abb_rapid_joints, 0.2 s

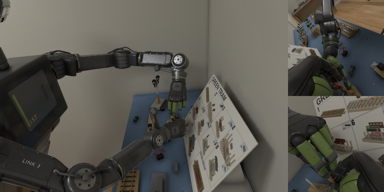R joints 54 -1 -82 59 -145 6 -83, 529 246 81, -13 92 -38, 99 14 0, 2, tips 14 37 125, 23 54 125, 6 54 125, -10 43 56, -22 42 51. L joints 74 42 -75 62 113 -85 -79, 527 249 127, -7 3 -100, 12 99 2, 14, tips 15 -32 124, 23 -61 125, 7 -62 125, -10 -40 66, -21 -39 60. Torso joints 461. Base. Camera 571 -480 635, -20 85 -49, 98 14 -14
T_ROB_R: MoveAbsJ [53.8,-0.7,-82.3,59.2,-145.4,6.1,-83.1], vmax, fine, tool0;
T_ROB_R: g_MoveTo 2.2;
T_ROB_R: Set_thumb [14.5,36.8,124.5];
T_ROB_R: Set_index [23.1,54.1,124.9];
T_ROB_R: Set_middle [5.6,53.8,124.7];
T_ROB_R: Set_ring [-10.3,42.8,55.7];
T_ROB_R: Set_little [-21.8,41.6,51.3];
T_ROB_L: MoveAbsJ [74.3,41.9,-74.6,61.8,113.2,-85.5,-79.1], vmax, fine, tool0;
T_ROB_L: g_MoveTo 14.5;
T_ROB_L: Set_thumb [15.0,-32.2,124.4];
T_ROB_L: Set_index [23.4,-61.4,125.0];
T_ROB_L: Set_middle [6.6,-61.9,125.4];
T_ROB_L: Set_ring [-9.7,-40.2,65.7];
T_ROB_L: Set_little [-20.9,-38.7,60.0];
Set_torso [460.6];
Set_base [0.0,0.0,0.0];

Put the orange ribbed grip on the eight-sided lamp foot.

T_ROB_R: MoveAbsJ [53.8,-0.7,-82.4,59.2,-145.3,6.1,-83.1], vmax, fine, tool0;
T_ROB_R: g_MoveTo 0.0;
T_ROB_R: Set_thumb [15.0,53.8,118.5];
T_ROB_R: Set_index [22.0,48.5,122.9];
T_ROB_R: Set_middle [5.8,44.1,120.4];
T_ROB_R: Set_ring [-10.6,42.3,55.8];
T_ROB_R: Set_little [-21.3,41.1,51.7];
T_ROB_L: MoveAbsJ [74.3,42.0,-74.6,61.8,113.2,-85.4,-79.1], vmax, fine, tool0;
T_ROB_L: g_MoveTo 6.2;
T_ROB_L: Set_thumb [15.0,-37.2,124.4];
T_ROB_L: Set_index [23.4,-57.4,125.0];
T_ROB_L: Set_middle [6.6,-56.9,125.5];
T_ROB_L: Set_ring [-9.8,-40.4,65.3];
T_ROB_L: Set_little [-20.7,-38.6,60.1];
